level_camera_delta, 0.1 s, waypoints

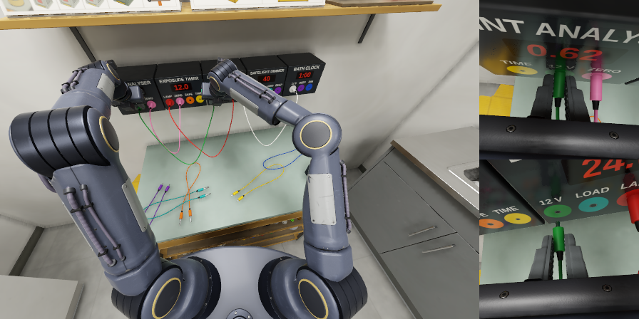R -111 364 630, -29 72 63, 96 20 21, 12. L -415 366 593, -14 78 61, 98 0 22, 12. Base. Head 0 50. Camera 740, 0 77 64, 100 0 0

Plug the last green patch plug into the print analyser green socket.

R497500516500500500488 L501500499500500500488 B501500500 E501499
